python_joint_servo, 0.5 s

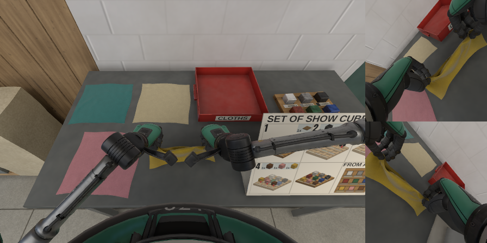R joints 74 49 -117 130 12 -67 93, 339 -83 101, 5 -1 -100, 97 25 4, 0, tips 16 43 122, 21 56 126, 4 53 124, -12 49 122, -28 51 109. L joints -9 28 -32 131 -2 -72 29, 341 90 102, 4 1 -100, -97 25 -4, 0, tips 16 -43 122, 22 -56 125, 5 -55 124, -12 -51 122, -28 -53 110. Torso joints 392. Base. Head 0 54. Camera 79 0 620, 58 0 -82, 0 -100 0
right.servo_j([1.300, 0.849, -2.041, 2.273, 0.206, -1.161, 1.621])
right.gripper.move(0.000)
right.move_thumb(0.016, 0.043, 0.122)
right.move_index(0.021, 0.056, 0.126)
right.move_middle(0.004, 0.053, 0.124)
right.move_ring(-0.012, 0.049, 0.122)
right.move_little(-0.028, 0.051, 0.109)
left.servo_j([-0.157, 0.484, -0.558, 2.279, -0.028, -1.253, 0.505])
left.gripper.move(0.000)
left.move_thumb(0.016, -0.043, 0.122)
left.move_index(0.022, -0.056, 0.125)
left.move_middle(0.005, -0.055, 0.124)
left.move_ring(-0.012, -0.051, 0.122)
left.move_little(-0.028, -0.053, 0.110)
torso.move(0.392)
base.move(0.000, 0.000, 0.000)
head.move(-0.001, 0.942)

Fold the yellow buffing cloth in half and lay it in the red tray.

right.servo_j([1.352, 0.877, -1.996, 2.313, 0.260, -1.179, 1.575])
right.move_thumb(0.018, 0.064, 0.112)
right.move_index(0.020, 0.040, 0.119)
right.move_middle(0.005, 0.047, 0.121)
right.move_ring(-0.012, 0.050, 0.122)
left.servo_j([-0.100, 0.469, -0.542, 2.322, -0.005, -1.320, 0.482])
left.move_thumb(0.018, -0.064, 0.112)
left.move_index(0.020, -0.041, 0.119)
left.move_middle(0.005, -0.049, 0.121)
left.move_little(-0.028, -0.054, 0.110)
head.move(-0.004, 0.940)
